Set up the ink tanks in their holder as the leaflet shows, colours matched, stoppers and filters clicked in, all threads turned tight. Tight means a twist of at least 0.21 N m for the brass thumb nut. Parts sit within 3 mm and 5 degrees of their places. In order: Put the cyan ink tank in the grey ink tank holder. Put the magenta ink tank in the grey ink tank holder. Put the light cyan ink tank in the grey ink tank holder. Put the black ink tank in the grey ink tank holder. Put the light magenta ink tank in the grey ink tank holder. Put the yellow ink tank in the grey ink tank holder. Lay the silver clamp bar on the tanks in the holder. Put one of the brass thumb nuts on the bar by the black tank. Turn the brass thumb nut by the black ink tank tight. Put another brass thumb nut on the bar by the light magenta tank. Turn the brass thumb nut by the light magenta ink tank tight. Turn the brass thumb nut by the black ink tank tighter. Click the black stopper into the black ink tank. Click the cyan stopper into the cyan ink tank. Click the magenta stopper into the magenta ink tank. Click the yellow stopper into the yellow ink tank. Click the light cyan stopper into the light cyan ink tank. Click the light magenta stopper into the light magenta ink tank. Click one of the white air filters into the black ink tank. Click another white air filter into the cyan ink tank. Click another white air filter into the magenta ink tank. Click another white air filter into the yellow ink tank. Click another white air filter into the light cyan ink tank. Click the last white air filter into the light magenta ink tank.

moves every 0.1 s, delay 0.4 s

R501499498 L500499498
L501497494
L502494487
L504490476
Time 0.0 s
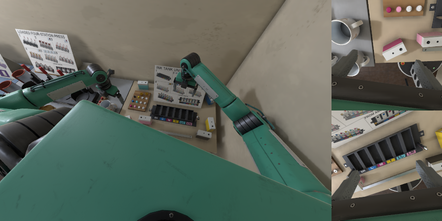C561 R531645358500600499592500461110e590611289 L421653349500600500592500460110e355586283 E524561

L505486464
L505487464
L504490473
L502494485
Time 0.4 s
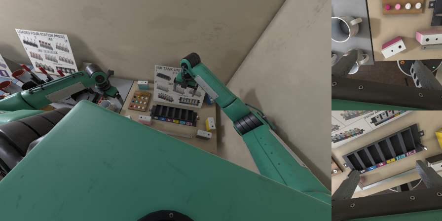C561 R531645357500600499592500461110e590611289 L422651343501600500592499460110e355588277 E524561

hold
R500499500
R500499499
hold
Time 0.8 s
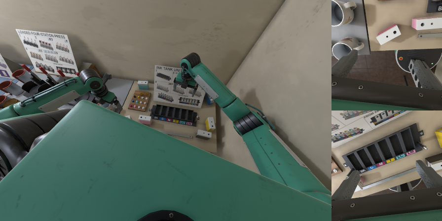C561 R531645358500600499592500461110e590611290 L423646332501600501592500460110e354592269 E524561

hold
L501498498
L502498497
L501498497
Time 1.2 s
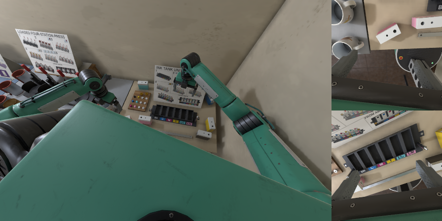C561 R531645358500600499592500461110e590611289 L423647332501600500592500460110e355592268 E524561

hold
hold
L501499498
B500504502
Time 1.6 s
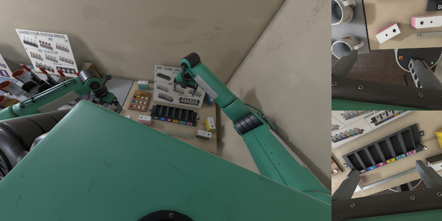C561 R531645358500600499592500461110e590611289 L423646332501600500592500460110e354592268 E524561

B500513507
B499523513
B499532519
B499541524
B498548527
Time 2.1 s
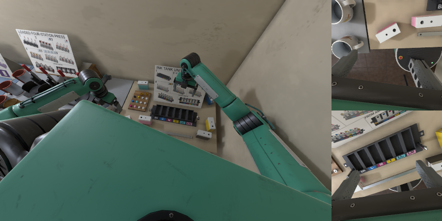C561 R531645358499600499592500461110e587611291 L423646332500600500592500460110e352592268 E524561

B498553530
B498557532
B497559534
B497559534
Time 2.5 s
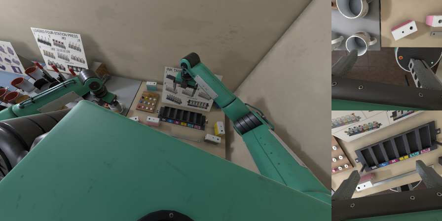C561 R530645358499600499592500461110e585611292 L423646331500600500592500460110e351592267 E524561

B498557533
B498552529
B498546526
B499539523
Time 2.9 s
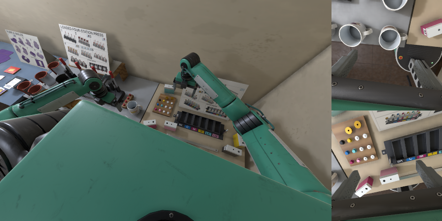C561 R531645357500600499592500461110e585611291 L423646331501600500592499460110e350592267 E524561

B499530518
B499520511
B500510506
hold
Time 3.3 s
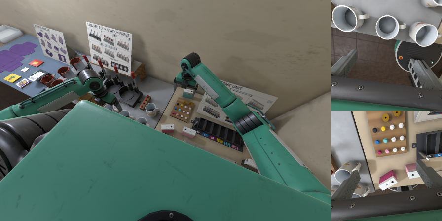C561 R532645357500600499592500461110e589611290 L424646331501600500592499460110e353592267 E524561

hold
hold
hold
hold
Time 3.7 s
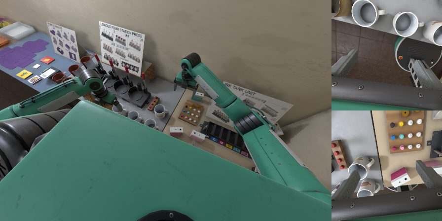C561 R532645357500600499592500461110e592611289 L425646331501600500592499460110e356592268 E524561

hold
hold
hold
E496500
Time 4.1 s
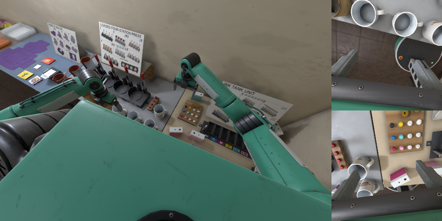C561 R531645358500600499592500461110e589611289 L423646331501600500592500460110e354592268 E524561

E476500
E446500
E418500
E403500
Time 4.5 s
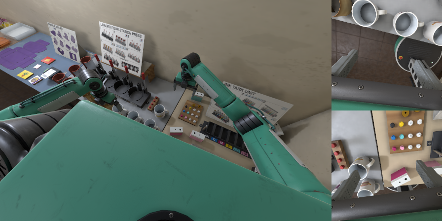C561 R531645358500600499592500461110e590611289 L423646331501600500592500460110e354592268 E524561

E409500
E436500
hold
hold
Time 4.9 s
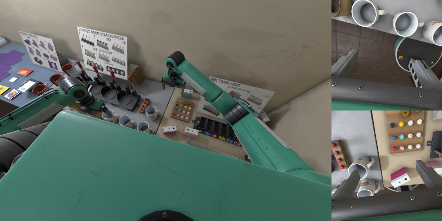C561 R500645361500600499599500484110e573611308 L402646310501600500598499483110e350592232 E510561

hold
hold
hold
hold
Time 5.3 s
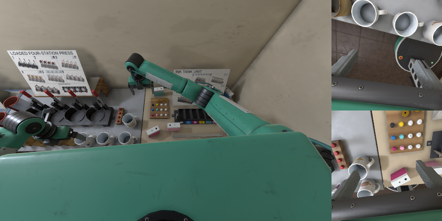C561 R465645355500600499599500511110e550611324 L384646279500600500600500510110e355592190 E494561

R505493499500502500500e504493505
R513488500501505500460e514486511
R530491504502513501460e534485513
R547497505501520502465e552483513
R561500507501526502500e564483509
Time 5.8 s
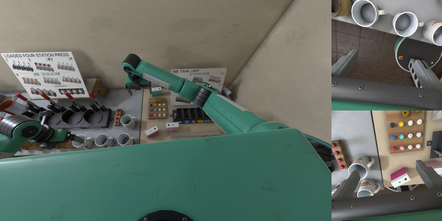C561 R465644355500600499599500511110e550610325 L384646278500600500599499511110e355592189 E494561

R566501508501529502500e564493499
R566502508501529502500e559504489
R565502509501529502500e555507483
R566503511502529503500e554506479
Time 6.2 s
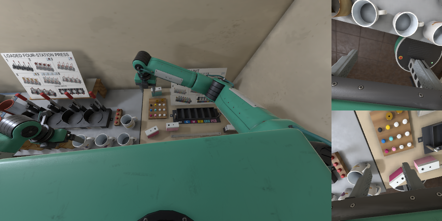C561 R483642357499600502599502483060e571603330 L384646278501600500599499511110e355592189 E494561

R566505511502529503500
R566506512501529503500
R565506513500529503500 L501499499
R565507514501529503500
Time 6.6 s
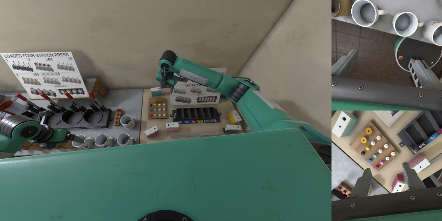C561 R511644362496600505582506442060e597605324 L383646278501600500599499511110e355592189 E494561

R563507514501528504500
R564508514501529504500e534499471
R563510515501529504500
R564511517500529504500
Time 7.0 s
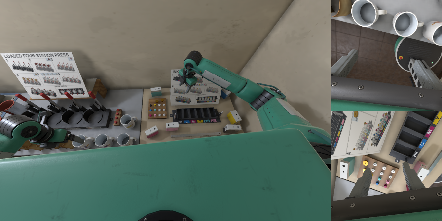C561 R539647368495599509548510413060e618605312 L383646278500600500599499511110e355592189 E494561

R564511518500528505500
R561512518501527505500
R561513518501528505500
R561514519500528505500
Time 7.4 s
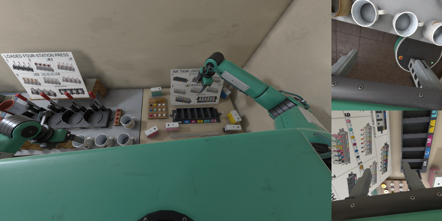C561 R567651376493599512505512401060e632604300 L383646279500600500599499511110e355592189 E494561

R561514520500528505500
R560515521500528506500
R559516521500527506500
R557519522500526506500
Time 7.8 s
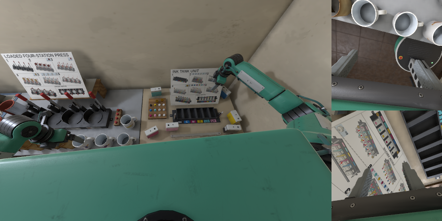C561 R593657385491598515463511408060e639601293 L383646279500600500599500511110e355592189 E494561

R554523521500525505500
R544535518500521504500
R530545513500515503500
R515541506500508501500
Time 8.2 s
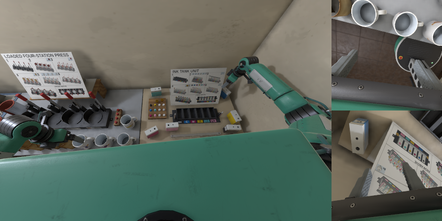C561 R619664395488598519427504431060e638602293 L383646279500600500599500511110e354592189 E494561

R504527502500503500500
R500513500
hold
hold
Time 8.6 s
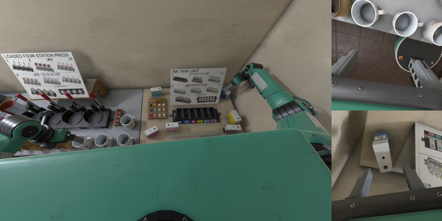C561 R634681401488597521413499451060e630607299 L383646278500600500599500511110e354592189 E494561

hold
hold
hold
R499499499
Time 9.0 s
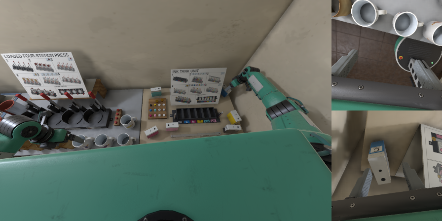C561 R635685401488597521413500451060e628608301 L383646278500600500599500511110e355592189 E494561

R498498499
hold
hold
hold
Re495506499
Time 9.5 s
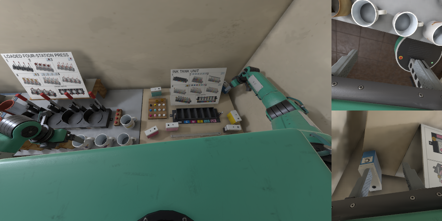C561 R634685401488597521413500451060e628608301 L383646278500600500599500511110e355592189 E494561

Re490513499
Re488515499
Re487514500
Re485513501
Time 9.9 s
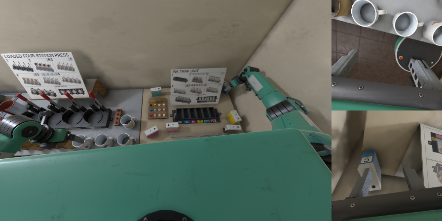C561 R634685401488597521413500451060e628609300 L383646278500600500599500511110e354592189 E494561

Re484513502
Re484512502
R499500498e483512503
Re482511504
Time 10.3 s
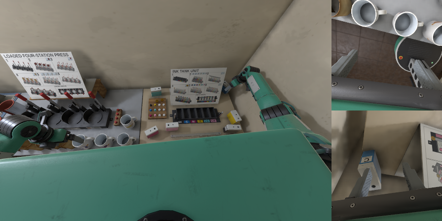C561 R634684401488597521413500451060e623615300 L383646278500600500599500511110e355592189 E494561

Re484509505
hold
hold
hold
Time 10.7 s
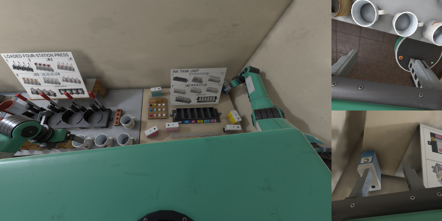C561 R634685401488597521413500451060e616621300 L383646278500600500599500511110e355592189 E494561

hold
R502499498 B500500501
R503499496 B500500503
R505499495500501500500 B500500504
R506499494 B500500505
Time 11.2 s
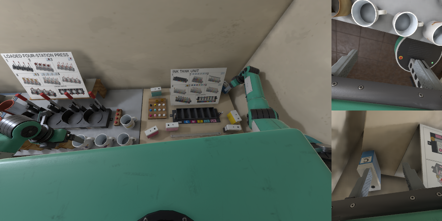C561 R634685401488597521413500451060e614622301 L383646278500600500599500511110e355592189 E494561

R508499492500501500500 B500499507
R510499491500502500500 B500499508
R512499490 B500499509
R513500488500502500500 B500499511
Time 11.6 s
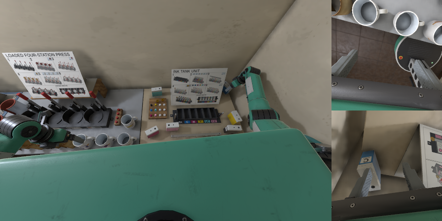C561 R636685399488597521412500452060e615622299 L383646278500600500599500511110e355592189 E494561

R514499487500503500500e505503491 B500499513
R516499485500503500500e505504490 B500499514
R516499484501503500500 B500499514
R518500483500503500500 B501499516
